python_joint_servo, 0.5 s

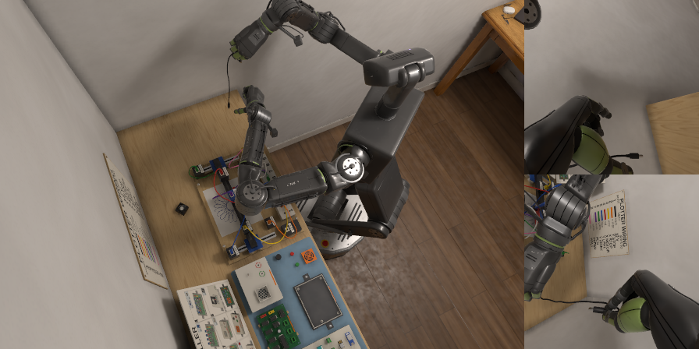R joints 98 3 -45 76 69 -88 -34, 530 79 465, 59 0 -81, 0 100 0, 0, tips 14 40 125, 16 52 126, 6 44 68, -10 41 61, -22 40 55. L joints 101 53 -100 122 63 -35 -20, 502 92 233, 72 -1 -70, 0 100 -1, 57, tips 16 3 124, 15 -94 127, 6 -43 74, -10 -40 66, -22 -39 60. Torso joints 457. Base. Camera 68 761 1424, 17 -34 -92, -86 -51 3
right.servo_j([1.709, 0.052, -0.788, 1.335, 1.211, -1.538, -0.596])
right.gripper.move(0.000)
right.move_thumb(0.014, 0.040, 0.125)
right.move_index(0.016, 0.052, 0.126)
right.move_middle(0.006, 0.044, 0.068)
right.move_ring(-0.010, 0.041, 0.061)
right.move_little(-0.022, 0.040, 0.055)
left.servo_j([1.766, 0.925, -1.747, 2.131, 1.098, -0.614, -0.352])
left.gripper.move(0.057)
left.move_thumb(0.016, 0.003, 0.124)
left.move_index(0.015, -0.094, 0.127)
left.move_middle(0.006, -0.043, 0.074)
left.move_ring(-0.010, -0.040, 0.066)
left.move_little(-0.022, -0.039, 0.060)
torso.move(0.457)
base.move(0.000, 0.000, 0.000)

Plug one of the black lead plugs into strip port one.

right.move_thumb(0.015, 0.047, 0.123)
right.move_index(0.017, 0.046, 0.124)
right.move_middle(0.006, 0.044, 0.069)
right.move_little(-0.021, 0.040, 0.055)
left.servo_j([1.786, 0.906, -1.778, 2.084, 1.130, -0.582, -0.383])
left.gripper.move(0.028)
left.move_thumb(0.015, -0.019, 0.124)
left.move_index(0.015, -0.077, 0.126)
left.move_middle(0.006, -0.043, 0.073)
left.move_little(-0.021, -0.039, 0.059)
